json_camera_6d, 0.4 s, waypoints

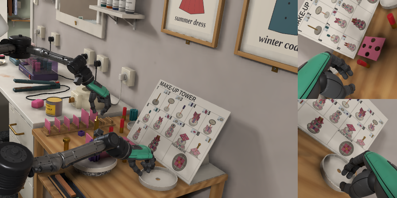R -19 248 1252, 18 85 50, 80 -42 42, 13, tips 15 33 125, 23 61 125, 7 61 126, -10 40 66, -22 39 59. L -214 51 1540, -15 88 45, -99 -11 -10, 17, tips 15 -31 125, 23 -63 126, 6 -63 126, -10 -41 66, -22 -39 59. Base. Camera 1432, 11 -94 -32
{"right": {"position": [-0.019, 0.248, 1.252], "rotation": [-0.570, -0.324, 0.755, 0.802, -0.421, 0.424], "gripper": 0.013, "thumb": [0.015, 0.033, 0.125], "index": [0.023, 0.061, 0.125], "middle": [0.007, 0.061, 0.126], "ring": [-0.010, 0.040, 0.066], "little": [-0.022, 0.039, 0.059]}, "left": {"position": [-0.214, 0.051, 1.540], "rotation": [0.042, 0.462, -0.886, -0.988, -0.111, -0.105], "gripper": 0.017, "thumb": [0.015, -0.031, 0.125], "index": [0.023, -0.063, 0.126], "middle": [0.006, -0.063, 0.126], "ring": [-0.010, -0.041, 0.066], "little": [-0.022, -0.039, 0.059]}, "base": [0.000, 0.000, 0.000]}

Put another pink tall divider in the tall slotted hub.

{"right": {"position": [-0.019, 0.248, 1.252], "rotation": [-0.570, -0.324, 0.755, 0.802, -0.421, 0.425], "gripper": 0.013, "thumb": [0.015, 0.033, 0.125], "index": [0.024, 0.061, 0.126], "middle": [0.007, 0.061, 0.126], "ring": [-0.010, 0.040, 0.066], "little": [-0.021, 0.040, 0.059]}, "left": {"position": [-0.241, 0.023, 1.632], "rotation": [0.437, 0.540, -0.719, -0.869, 0.048, -0.492], "gripper": 0.017, "thumb": [0.015, -0.031, 0.125], "index": [0.023, -0.063, 0.126], "middle": [0.006, -0.063, 0.126], "ring": [-0.010, -0.041, 0.066], "little": [-0.021, -0.039, 0.059]}, "base": [0.000, 0.000, 0.000]}
